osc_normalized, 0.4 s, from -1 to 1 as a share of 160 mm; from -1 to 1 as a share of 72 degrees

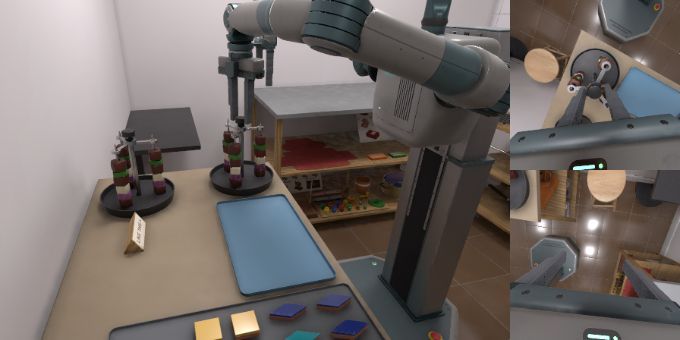R 408 -444 236, 0 0 -100, 0 -100 0, 128. L 581 -69 207, 0 0 -100, -58 82 0, 43. Base. Camera 775 837 496, -23 -87 -44, -97 25 1

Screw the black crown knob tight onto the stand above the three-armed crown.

[0.000, 0.000, 0.000, 0.000, 0.000, 0.000, -1.00, 0.001, -0.003, -0.002, 0.003, 0.001, 0.639, 0.33, 0.000, 0.000, 0.000]
